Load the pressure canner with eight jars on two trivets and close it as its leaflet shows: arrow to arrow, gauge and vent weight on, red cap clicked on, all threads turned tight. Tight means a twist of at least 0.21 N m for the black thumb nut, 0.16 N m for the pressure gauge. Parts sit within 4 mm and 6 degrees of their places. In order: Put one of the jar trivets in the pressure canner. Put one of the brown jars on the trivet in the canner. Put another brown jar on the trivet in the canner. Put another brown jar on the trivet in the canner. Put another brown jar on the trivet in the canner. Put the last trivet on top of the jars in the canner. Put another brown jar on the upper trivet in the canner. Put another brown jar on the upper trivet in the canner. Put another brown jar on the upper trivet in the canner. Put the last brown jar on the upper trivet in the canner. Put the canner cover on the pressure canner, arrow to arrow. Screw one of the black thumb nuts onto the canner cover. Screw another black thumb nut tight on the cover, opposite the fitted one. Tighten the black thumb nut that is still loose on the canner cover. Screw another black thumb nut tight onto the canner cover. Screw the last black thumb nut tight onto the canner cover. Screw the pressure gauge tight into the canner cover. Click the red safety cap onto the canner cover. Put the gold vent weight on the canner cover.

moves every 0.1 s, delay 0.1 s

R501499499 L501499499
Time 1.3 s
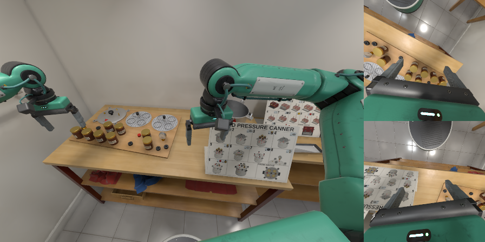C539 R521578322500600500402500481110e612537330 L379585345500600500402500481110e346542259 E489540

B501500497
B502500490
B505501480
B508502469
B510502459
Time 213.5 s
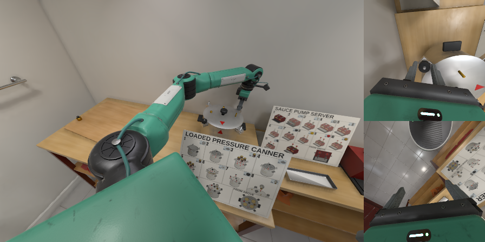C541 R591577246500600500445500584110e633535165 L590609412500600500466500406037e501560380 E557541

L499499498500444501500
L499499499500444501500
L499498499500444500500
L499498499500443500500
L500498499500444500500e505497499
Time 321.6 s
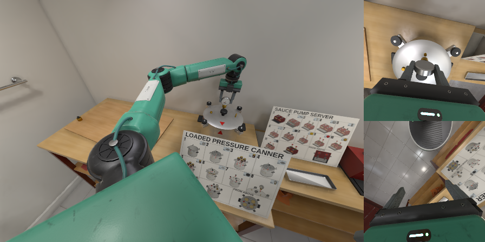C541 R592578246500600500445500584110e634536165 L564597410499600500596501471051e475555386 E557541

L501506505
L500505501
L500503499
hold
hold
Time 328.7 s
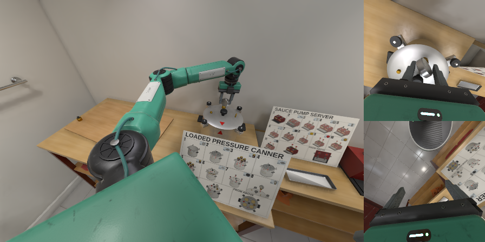C541 R592578246500600500445500584110e634536165 L564601412500600501594500467046e475557385 E557541

L499499498500559501500e504498499
L499498498500559501500
L499498499500559500500
L499498499500559500500
L499499499500559500500
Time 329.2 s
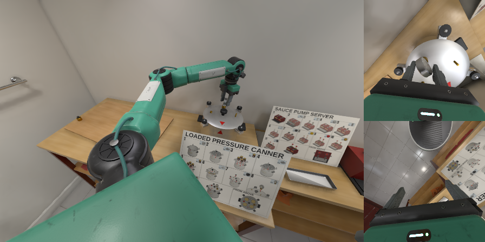C541 R592577246500600500445500584110e634536165 L564601412499600501505501400046e475556386 E557541

L499499499500559500500
Re500501501 L499499499500559500500e503497500
L500499499500559500500
L500499498500560500500
L500499498500560501500
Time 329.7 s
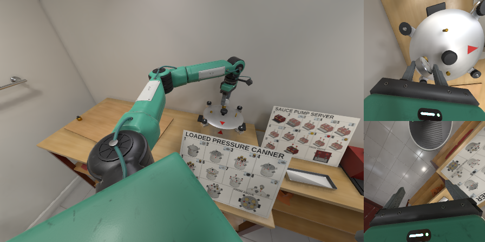C541 R592577246500600500445500584110e634536165 L564601412500600501420500440046e475555386 E557541

L499499498500559501500
L499499498500559500500
L499499498500556500500
L499498499500541500500
L500498499500525500500
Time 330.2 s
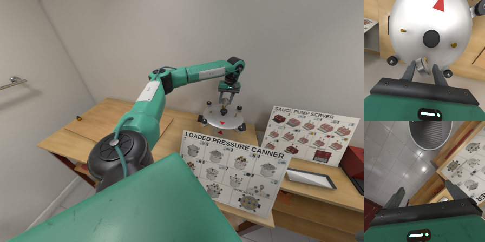C541 R592577246500600500445500584110e634536165 L564601412500600501406500533046e475556386 E557541

Re500501501 L500498499500511500500e503497500
L499499498
L499498498501500500500
hold
L499499499
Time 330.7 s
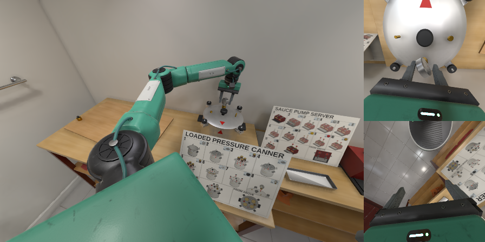C541 R592577246500600500445500584110e634535165 L564601412500600501409499542046e475555386 E557541

L499499499500500500518
hold
hold
hold
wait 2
L500499499500498500500
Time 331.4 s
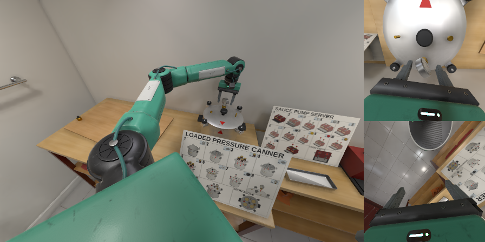C541 R592577246500600500445500584110e634535165 L564601412500600501409499542064e475555386 E557541

L500499499500486500500
L500499498500471500500
L499498498500456500500
L499498499500446500500
L499499499500442499500
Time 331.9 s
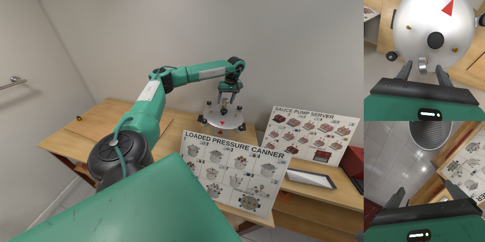C541 R592577246500600500445500584110e634535165 L564601412499600501401499484064e476555386 E557541

L500499499501441499500
L500499499500441500500e502498499
L500498498500441500500
L499498498500441500500
L499499498501442499500
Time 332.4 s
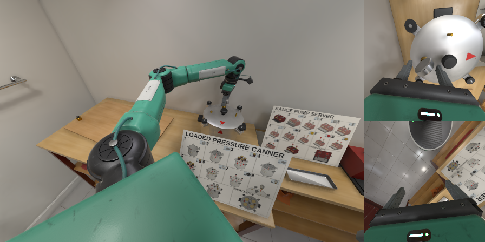C541 R592577246500600500445500584110e634535165 L564600412499600501467500406064e476555386 E557541

L499499499501441499500
L500499499500441499500
L500499499500441500500e503498499
L500499499500441500500
L500498499500441500500
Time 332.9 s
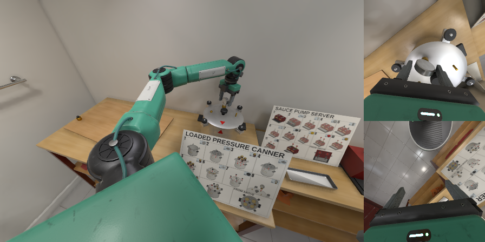C541 R592576246500600500445500584110e634535165 L564600412499600501568501427064e476554386 E557541

L499498498500441499500
L499499498500440500500
L499499499500441500500
L500499499501441500500
L499499499501441500500
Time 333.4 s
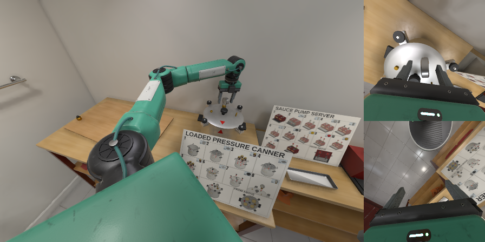C541 R592576246500600500445500584110e634535165 L564600412500600501597500526064e476555386 E557541

L499498498500441500500e504499500
L499498498500444499500
L500498499500458499500
L499500499500475500482
L500499499500489500500
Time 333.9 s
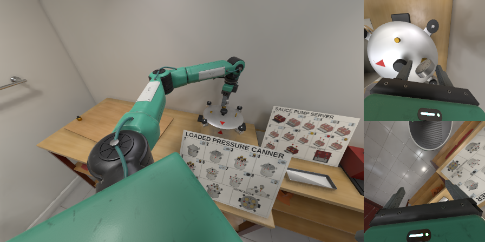C541 R592577246500600500445500584110e634535165 L564601412500600501545499589063e476556386 E557541

hold
L500498497500500500500
L499498497500503500500
L499498497500515500500
L499498497500529500500
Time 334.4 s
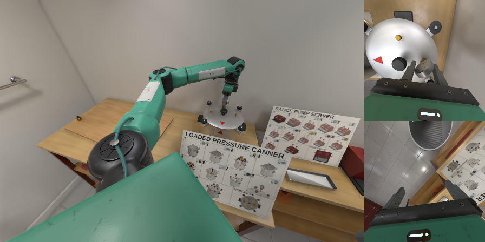C541 R592577246500600500445500584110e634535164 L564601412500600501550499587046e475556385 E557541

L500498497500544500500e505498500
L500499498500554501500
L500499499500558501500
L499499499500559500500
L499499499500559500500
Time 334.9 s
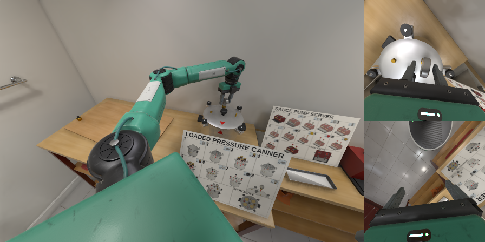C541 R592577246500600500445500584110e634535165 L564601412499600501600501510046e475556386 E557541

Re500501501 L499499499500559500500e503498500
L500499499500559500500
L500498499500559500500
L499498498500558500500
L499499498500559500500
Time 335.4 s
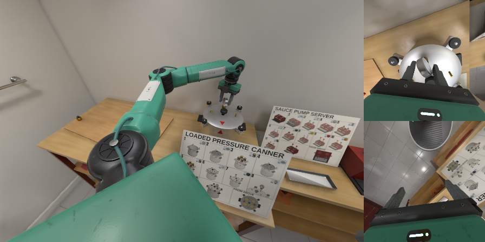C541 R592577246500600500445500584110e633535165 L564601412500600501555501417046e475556386 E557541

L499499499500559500500
L499499499500559500500e504498500
L499499499500559500500
L499499499500559500500
L499499498501559500500
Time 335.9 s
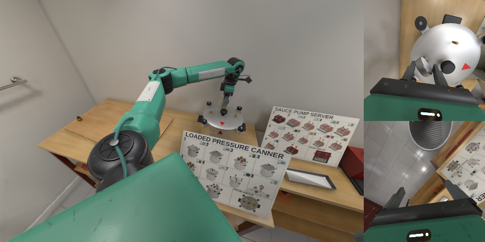C541 R592578246500600500445500584110e634536165 L564602412500600501444501417046e475556386 E557541

L500499498500559500500
L500498498500560501500
L499498498500560501500e503497499
L499499498500559500500
L499499498500555500500
